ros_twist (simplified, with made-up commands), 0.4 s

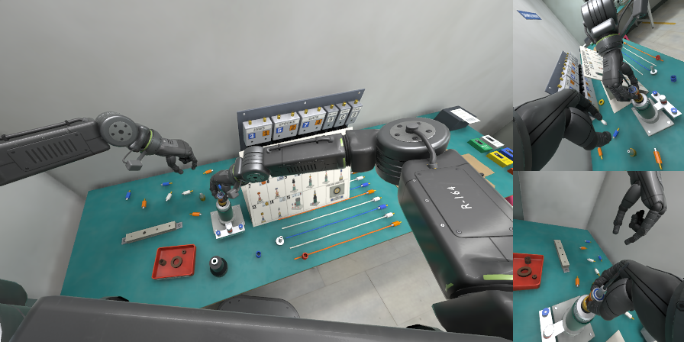R 421 142 180, -21 12 -97, 50 87 0, 14, tips 12 25 104, 19 51 105, 4 53 105, -9 36 47, -18 35 43. L 465 241 255, -1 -1 -100, -51 86 0, 13, tips 13 -22 104, 13 -58 105, 6 -37 62, -8 -34 55, -18 -33 50. Base. Head 4 52. Camera 128 8 699, 61 5 -79, 8 -100 0

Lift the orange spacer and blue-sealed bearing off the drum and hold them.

right_twist: {linear: {x: 0.000, y: 0.000, z: 0.000}, angular: {x: 0.00, y: 0.00, z: 0.00}}
right_gripper: {position: 0.000}
right_thumb: {thumb_x: 0.000, thumb_y: 0.000, thumb_z: 0.000}
right_index: {index_x: 0.000, index_y: 0.000, index_z: 0.000}
right_middle: {middle_x: 0.000, middle_y: 0.000, middle_z: 0.000}
right_ring: {ring_x: 0.000, ring_y: 0.000, ring_z: 0.000}
right_little: {little_x: 0.000, little_y: 0.000, little_z: 0.000}
left_twist: {linear: {x: 0.027, y: -0.062, z: -0.113}, angular: {x: -0.58, y: 0.87, z: 0.15}}
left_gripper: {position: 0.019}
left_thumb: {thumb_x: 0.000, thumb_y: 0.005, thumb_z: 0.000}
left_index: {index_x: 0.000, index_y: -0.002, index_z: 0.000}
left_middle: {middle_x: 0.000, middle_y: 0.000, middle_z: 0.000}
left_ring: {ring_x: 0.000, ring_y: 0.000, ring_z: 0.000}
left_little: {little_x: 0.000, little_y: 0.000, little_z: 0.000}
cmd_vel: {linear: {x: 0.000, y: 0.000}, angular: {z: 0.000}}
head: {pan: 0.00, tilt: 0.00}
